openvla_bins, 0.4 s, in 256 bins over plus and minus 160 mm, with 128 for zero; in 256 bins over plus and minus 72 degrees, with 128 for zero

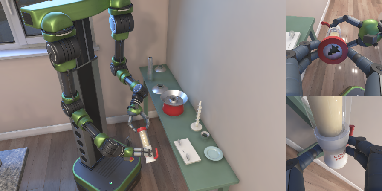R 26 326 1254, 97 14 17, 22 -40 -89, 39, tips 0 -29 145, 12 28 146, -12 27 146. L -14 191 1305, 30 89 -34, -95 26 -17, 47, tips 0 31 145, 12 -33 146, -12 -34 147. Base. Camera 1806, -1 -81 -58

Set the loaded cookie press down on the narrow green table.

128 128 128 128 128 128 49 128 128 128 128 128 128 128 128 128 129 129 129 152 203 98 66 128 128 128 128 128 128 128 128 128 128 128 128
